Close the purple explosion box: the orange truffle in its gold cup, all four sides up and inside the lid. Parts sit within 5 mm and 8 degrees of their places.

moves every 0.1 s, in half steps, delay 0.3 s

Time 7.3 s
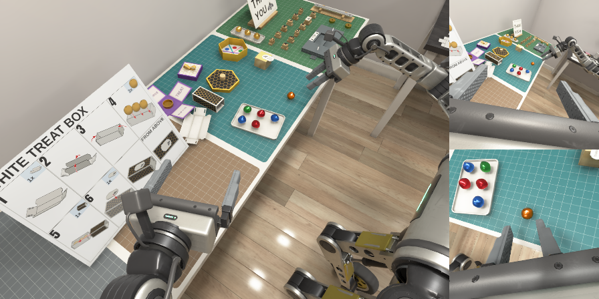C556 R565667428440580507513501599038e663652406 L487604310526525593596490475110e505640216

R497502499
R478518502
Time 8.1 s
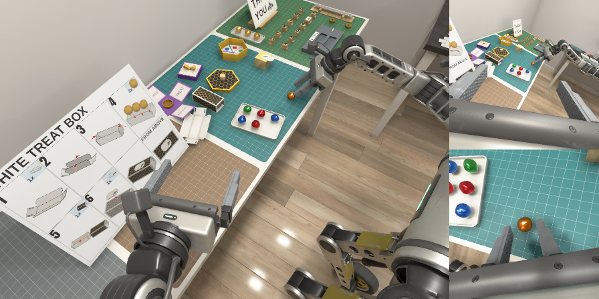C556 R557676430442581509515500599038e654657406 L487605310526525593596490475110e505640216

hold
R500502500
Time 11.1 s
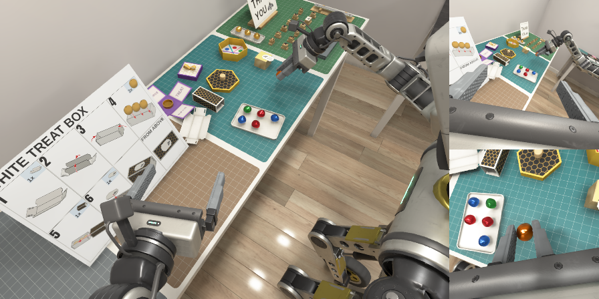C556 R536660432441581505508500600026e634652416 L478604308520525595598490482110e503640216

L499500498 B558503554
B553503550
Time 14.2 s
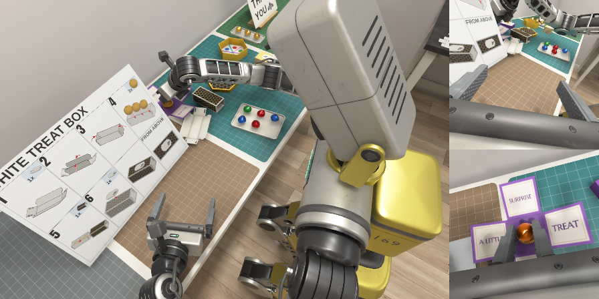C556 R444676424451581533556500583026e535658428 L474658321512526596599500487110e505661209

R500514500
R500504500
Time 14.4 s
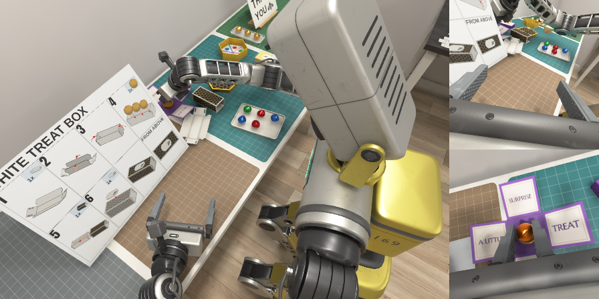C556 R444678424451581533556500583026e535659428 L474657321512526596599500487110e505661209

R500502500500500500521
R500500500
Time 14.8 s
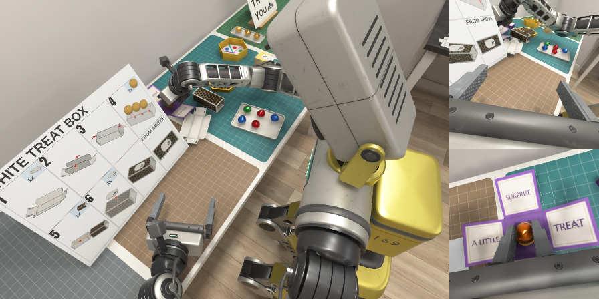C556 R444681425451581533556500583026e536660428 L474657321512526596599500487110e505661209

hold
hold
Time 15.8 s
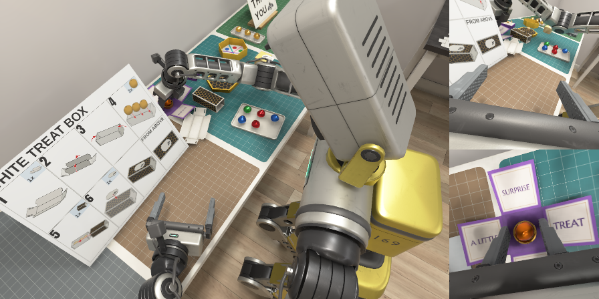C556 R444682424469593521556500583047e528655425 L474657321512526596599500488110e505661209

R503510498487500478500
R502518499492502486500
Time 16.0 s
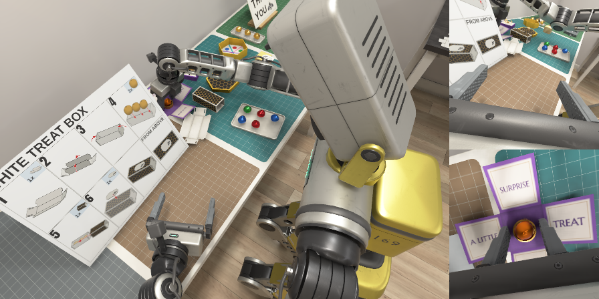C556 R445682424480597513556500583047e524651422 L474657321512526596599500488110e505661209

R500514500497502495500
R500506500499500498500
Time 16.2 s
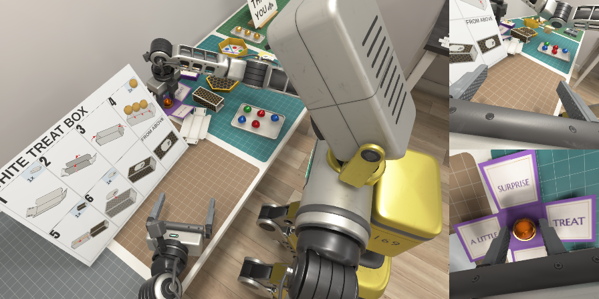C556 R445682424491599506556500583047e520647419 L474657321512526596599500488110e505661209

hold
R500500500500500500497
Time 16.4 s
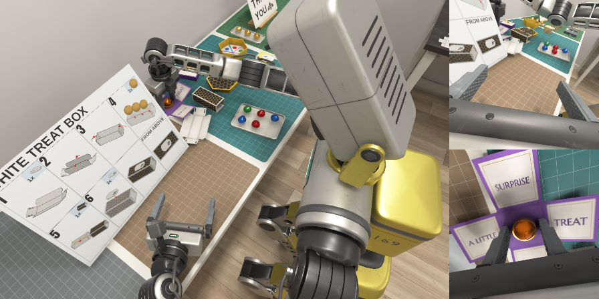C556 R445684424497600502556500583047e517646416 L474657321512526596599500488110e505661209

hold
hold
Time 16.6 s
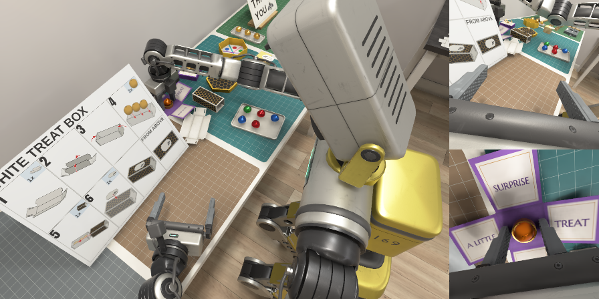C556 R445685424497600502556500583047e517645416 L474657321512526596599500487110e505661209

R501500502500500500497
hold
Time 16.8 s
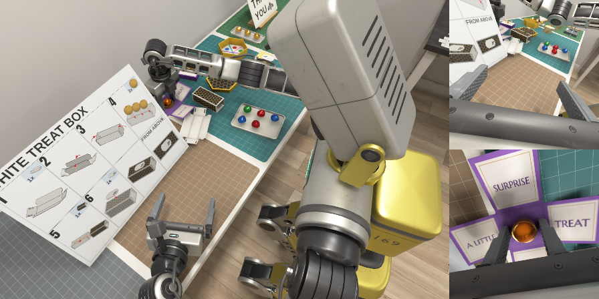C556 R445685424497600502556500583045e517645416 L474657321512526596599500487110e505661209

R500500500500500500497
hold
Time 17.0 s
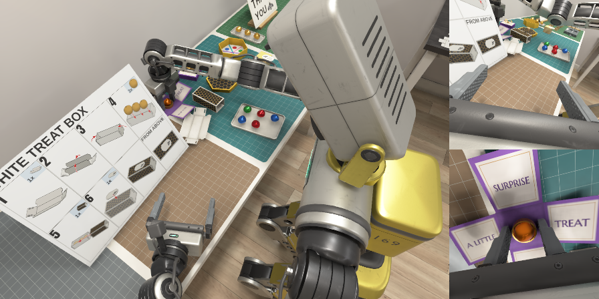C556 R445685424497600502556500583044e517645416 L474657321512526596599500487110e505661209

R500500500500500500497
hold
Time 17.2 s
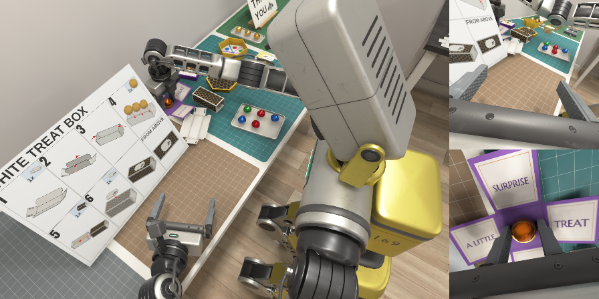C556 R445685424497600502556500583041e517645416 L474657321512526596599500487110e505661209

hold
hold
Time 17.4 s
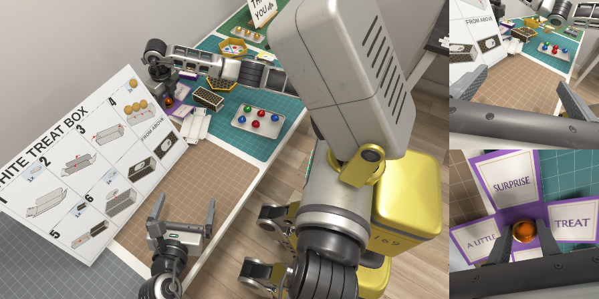C556 R445685424497600502556500583038e517645416 L474657321512526596599500487110e505661209

hold
R500492500
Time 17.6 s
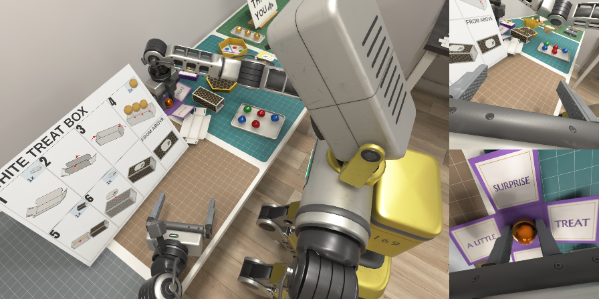C556 R445685424497600502556500583037e517645416 L474657321512526596599500487110e505661209

R500478500500498500500
R502442499500484500500
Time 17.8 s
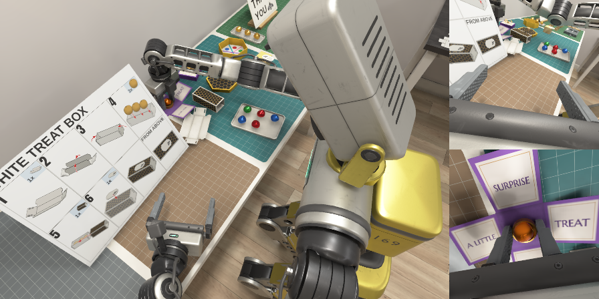C556 R445685424497600502556500583037e517645416 L474657321512526596599500487110e505661209

R507410496500470500500
R527404486501464502500
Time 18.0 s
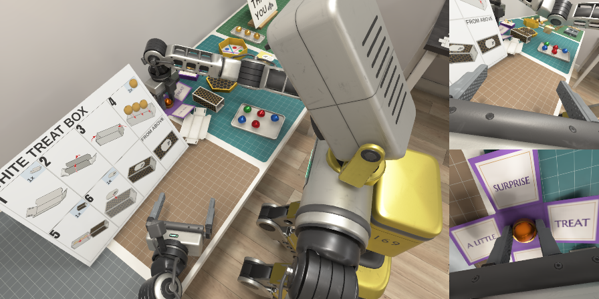C556 R445684424497600502556500583037e517645416 L474657321512526596599500487110e505661209

R551416479500464500500e535470547 L500504504
R571432472500466500500e550472561 L502524531
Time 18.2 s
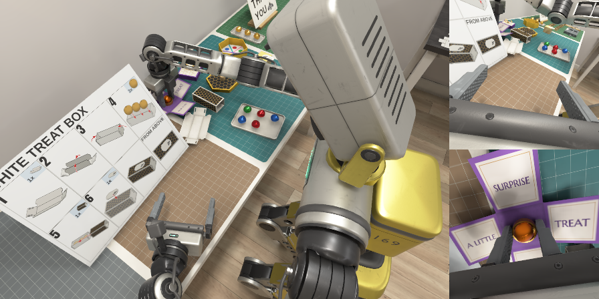C556 R446676424497600501549500587037e516640417 L474657321512526596599500487110e505661209

R582444463499466498500e556472560 L507544559
R583456455499464498500e554468552 L508552572
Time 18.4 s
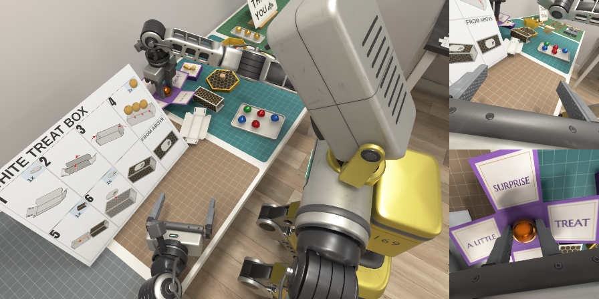C556 R448668422496600502540500592037e517638419 L474657321512526596599500487110e505661209

R579464446499464498500e548466541 L509554574
R568476434499464498500 L509554574
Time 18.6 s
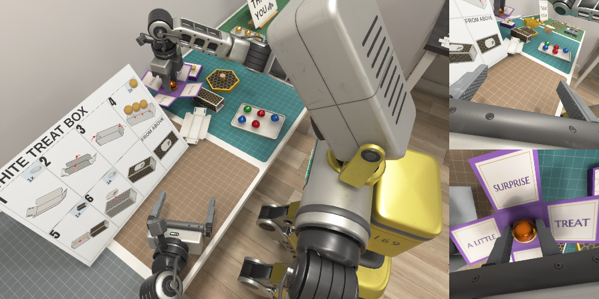C556 R455660419496600502528500596037e523635425 L474660324512526596599500487110e504663211

R553490424498462497500 L508552572
R536506416498462497500 L508542572
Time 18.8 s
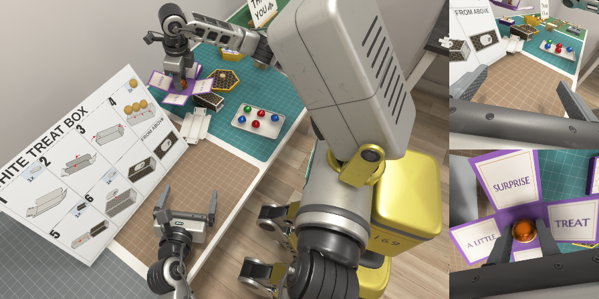C556 R464655415496600501514499599037e529632431 L475665332512526596599500487110e501668217

R525518409499462498500 L509528574
R516528402499464498500 L509514574
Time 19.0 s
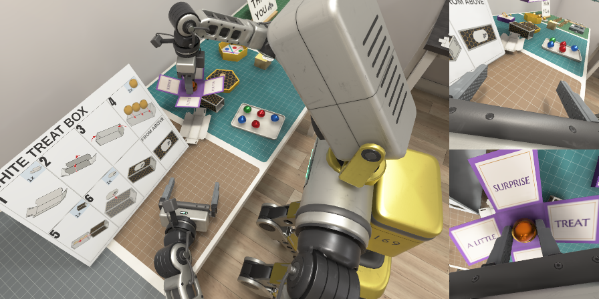C556 R473651405496600501497499600037e533630434 L476673342512525596599500487110e497677227

R508534400497464499500 L509506569
R503538398497464499500e488406484 L506504541e488512535
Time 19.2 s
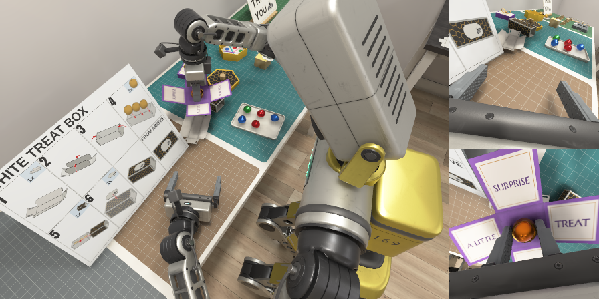C556 R476652399496600500485499599037e532630433 L477676348512525596599500487110e497679230

R500540398500464500500e481400479 L503502512e499508514
R501542395500464500500
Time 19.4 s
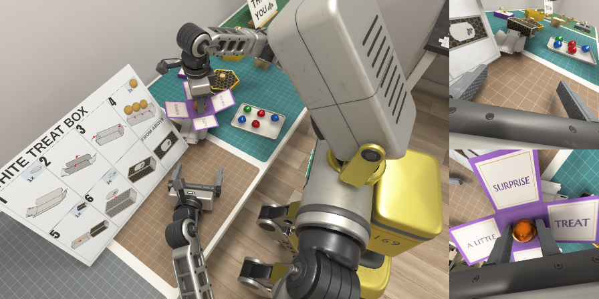C556 R478655388497600500472499596037e528632431 L478678356512525596599500487110e494682238

R500540402497466499500 L499500498
R499524443497480499500
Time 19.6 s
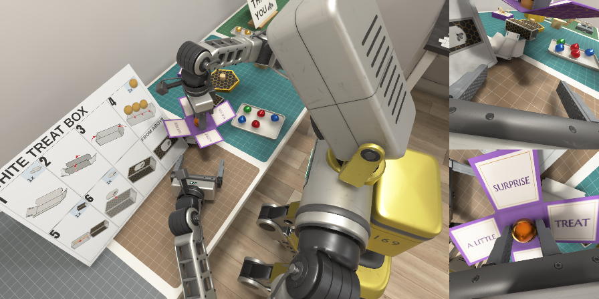C556 R478659377497600499459500591037e525627428 L479679362512526596599500487110e493684243

R500506481
hold
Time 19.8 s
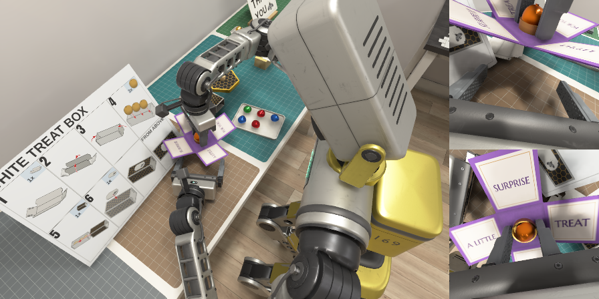C556 R478663365497600499446499584037e521621423 L479678362512526596599500487110e493685243

hold
hold
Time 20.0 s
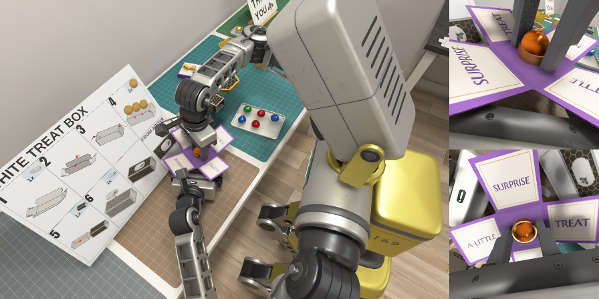C556 R478667358498600498439500579037e517623419 L479678362512526596599500487110e493685243

hold
R498520501
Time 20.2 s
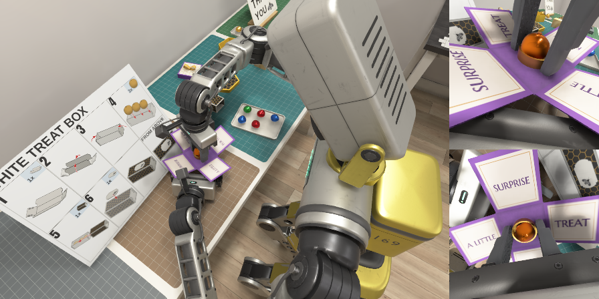C556 R478666358498600498439500579037e517623419 L479678362512526596599500487110e493685243

R498542501
R500550500500498500500
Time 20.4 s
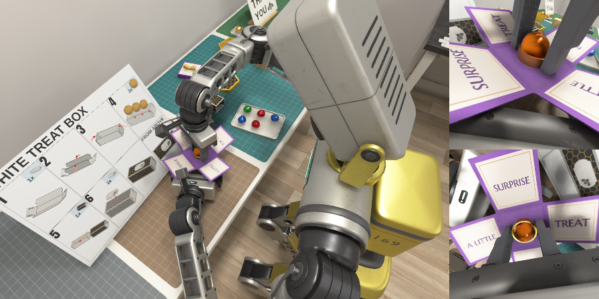C556 R478666358498600498439500579037e518623419 L479678362512526596599500487110e493685243

R500548500502498499500
R500548500502500499500
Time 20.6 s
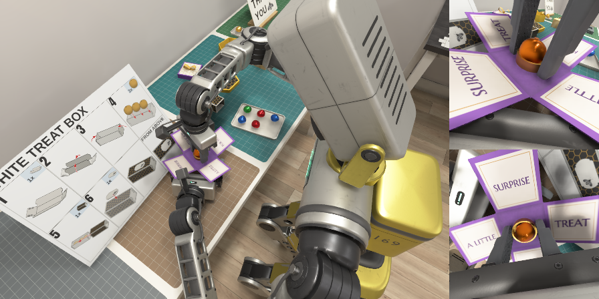C556 R478671358498600498439500579037e518625420 L479678362512526596599500487110e493685243

R500546500502500499500 L500498500500500500492
R501542497
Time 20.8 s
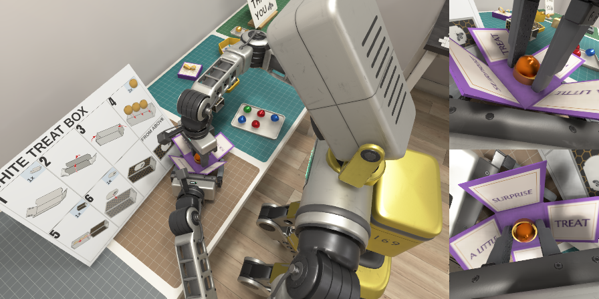C556 R478676358498600498438500579037e518627420 L479679362512526596599500487110e493685243

R501534497
R500520500
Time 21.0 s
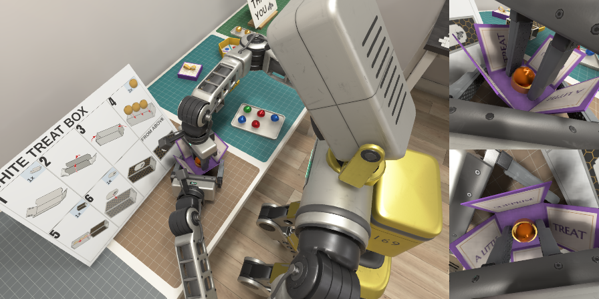C556 R478680358498600499439500579037e517629420 L479679361512526596599500487110e493685243

hold
hold
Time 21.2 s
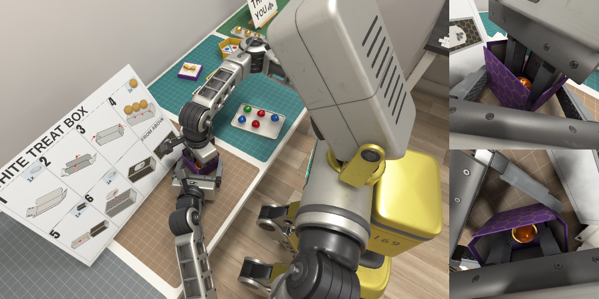C556 R478684358498600499438500579037e517631420 L479678362512526596599500487103e493685243

hold
hold
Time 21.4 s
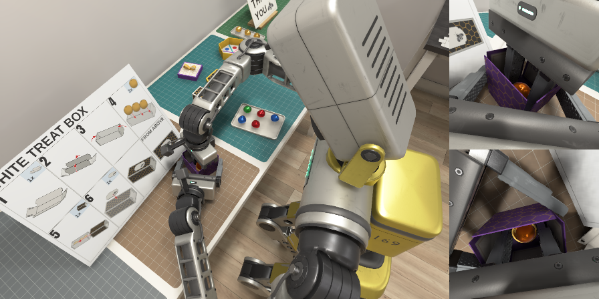C556 R478685358498600499438500579037e517632419 L479678362512526596599500487102e493685243

hold
R500504500500500500506
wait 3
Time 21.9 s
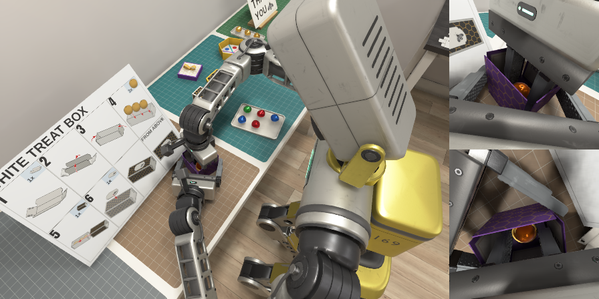C556 R478685358498600499438500579037e517632419 L479678362512526596599500487102e493685243

R500478500
R501434502
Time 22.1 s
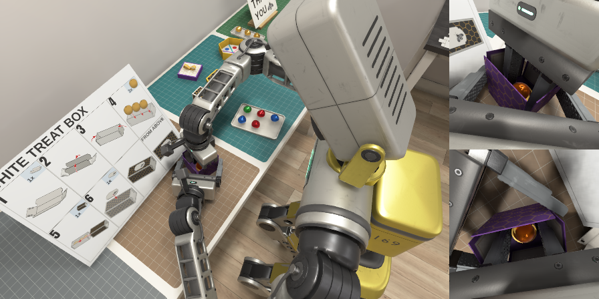C556 R478685358498600499438500579043e517632419 L479678362512526596599500487103e493685243

R501400502 L500500500500500500497
R501392502 L500500500500500500496
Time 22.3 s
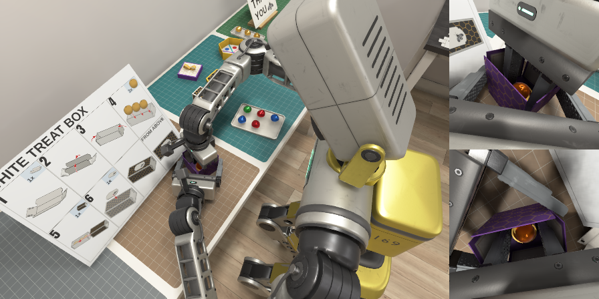C556 R478685358499600499438500579043e517632419 L479678362512526596599500487103e493685243

R499410522499506503504
R496444560499516510500 L500500500500500500497
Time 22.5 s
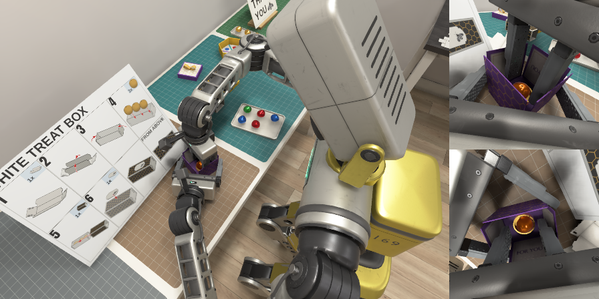C556 R478676358498600499438500579043e517629420 L479678362512526596599500487101e493685243

R493476590498522515507
R490498604496524516500
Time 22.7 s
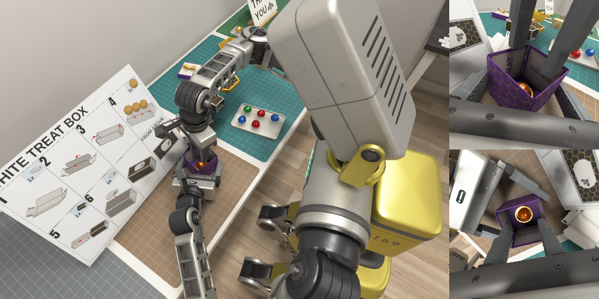C556 R478664359498600499439500579043e517623419 L479678362512526596599500487099e493685243

R489510607497526518505
R489512607497526518500
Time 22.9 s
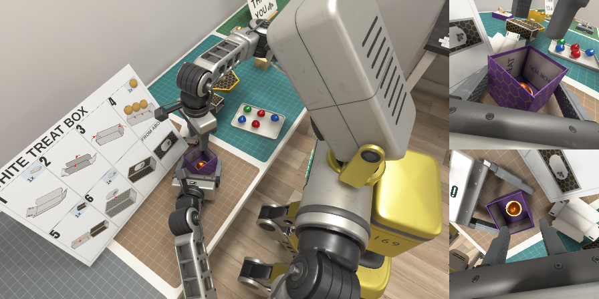C556 R478659367493600498445497583052e521620423 L479678362512526596599500487097e493685243

R489512607497526518505
R489512607497526518500
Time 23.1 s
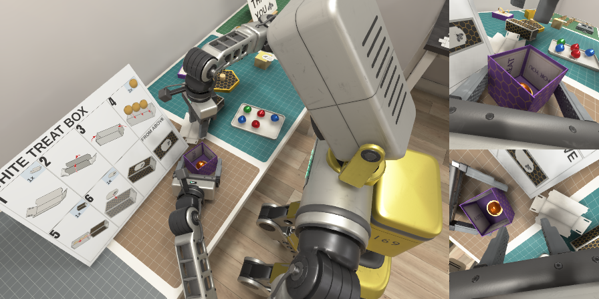C556 R477660379486599498453496588057e529621430 L479678362512526596599500487097e493685243

R489512607495528519505e576512534
R489512607496528521500
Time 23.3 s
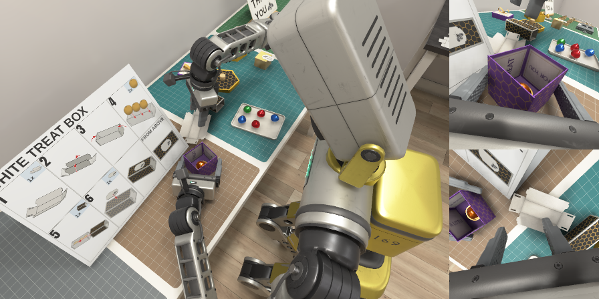C556 R475661390479598498463494593062e537623437 L479678362512526596599500487097e493685243

R490512608498526520505
R490512608497526518500
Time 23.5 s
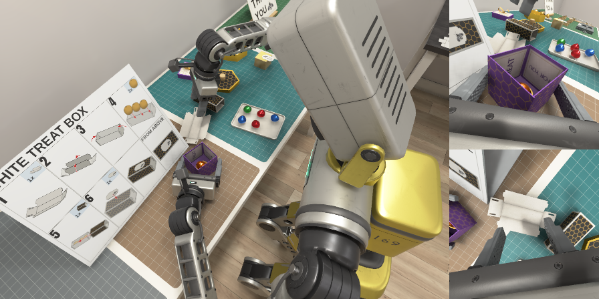C556 R474662402472596499473493596067e545626441 L479678362512526596599500487097e493685243

R490510608497528518505
R492510607498528520500
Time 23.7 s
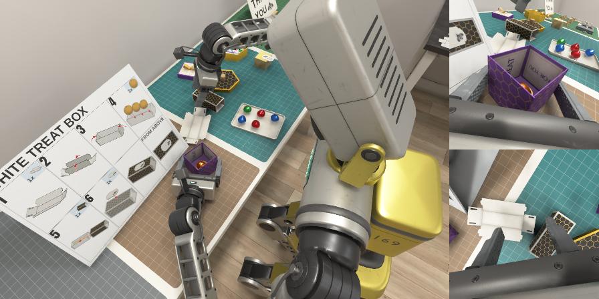C556 R473664414465593501484493598072e554627444 L479678362512526596599500487097e493684243

R492510607498526520505
R490510608497526518500
